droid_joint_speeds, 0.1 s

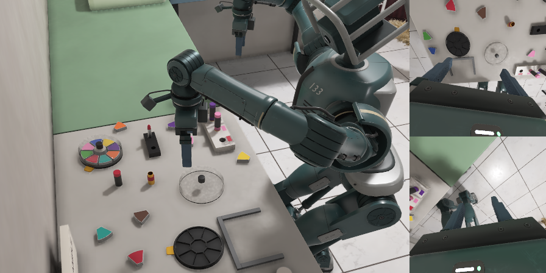R joints 139 83 -110 124 -68 111 -125, 305 -358 173, -1 0 -100, -20 -98 0, 60. L joints 142 44 -123 87 -55 99 -145, 454 276 259, 0 0 -100, 0 -100 0, 110. Torso joints 255. Base. Camera 396 1057 938, 2 -77 -64, -100 -3 0

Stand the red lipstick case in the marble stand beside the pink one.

[0.00, 0.01, 0.00, 0.00, -0.01, 0.00, -0.02, 0.45, 0.00, -0.01, 0.00, 0.00, 0.00, 0.00, 0.01, 0.00, 0.000, 0.055, -0.052, -0.45]
